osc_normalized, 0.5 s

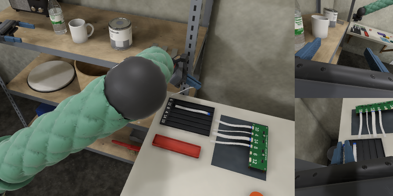R 652 -751 132, 11 -82 -56, -99 -13 0, 6. L 727 66 187, 10 -99 -7, -100 -10 1, 110. Camera -126 -773 831, 67 20 -72, 28 -96 -1

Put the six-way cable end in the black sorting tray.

[0.000, -0.101, -0.197, 0.002, 0.001, 0.014, 1.00, 0.000, -0.002, 0.000, 0.000, 0.000, -0.001, -1.00]
